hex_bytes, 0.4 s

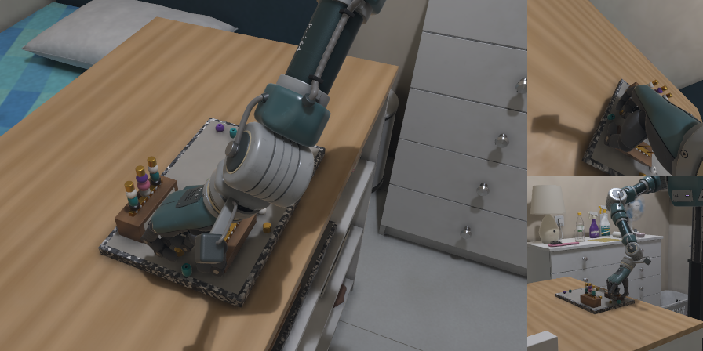R -102 540 414, 0 100 0, -93 0 37, 16, tips 17 25 107, 17 69 108, 6 43 74, -10 41 66, -22 39 59. Base. Camera 571, -1 68 73, 100 1 0

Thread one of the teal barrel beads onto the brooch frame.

7FB8238BD800800800ECF80081F8008077AC802800800800800800800800800800800800800
